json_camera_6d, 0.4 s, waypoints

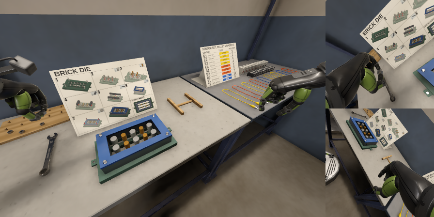R 357 4 377, 0 78 62, -87 -31 39, 19, tips 15 23 124, 15 71 126, 7 43 74, -10 40 66, -21 40 60. L -375 19 362, 0 77 63, 38 59 -72, 5, tips 18 -31 107, 18 -59 108, 6 -45 63, -10 -42 56, -22 -41 51. Base. Camera 439, 0 -78 -62
{"right": {"position": [0.357, 0.004, 0.377], "rotation": [-0.497, 0.539, -0.680, -0.868, -0.306, 0.392], "gripper": 0.019, "thumb": [0.015, 0.023, 0.124], "index": [0.015, 0.071, 0.126], "middle": [0.007, 0.043, 0.074], "ring": [-0.010, 0.040, 0.066], "little": [-0.021, 0.040, 0.060]}, "left": {"position": [-0.375, 0.019, 0.362], "rotation": [0.926, -0.236, 0.294, 0.377, 0.589, -0.715], "gripper": 0.005, "thumb": [0.018, -0.031, 0.107], "index": [0.018, -0.059, 0.108], "middle": [0.006, -0.045, 0.063], "ring": [-0.010, -0.042, 0.056], "little": [-0.022, -0.041, 0.051]}, "base": [0.000, 0.000, 0.000]}

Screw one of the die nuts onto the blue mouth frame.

{"right": {"position": [0.357, 0.004, 0.377], "rotation": [-0.497, 0.538, -0.680, -0.868, -0.306, 0.392], "gripper": 0.019, "thumb": [0.015, 0.023, 0.124], "index": [0.016, 0.071, 0.125], "middle": [0.007, 0.043, 0.074], "ring": [-0.010, 0.040, 0.065], "little": [-0.021, 0.040, 0.060]}, "left": {"position": [-0.263, 0.029, 0.350], "rotation": [0.771, -0.398, 0.497, 0.637, 0.475, -0.607], "gripper": 0.000, "thumb": [0.018, -0.038, 0.103], "index": [0.020, -0.049, 0.103], "middle": [0.006, -0.045, 0.063], "ring": [-0.011, -0.042, 0.056], "little": [-0.021, -0.041, 0.051]}, "base": [0.000, 0.000, 0.000]}
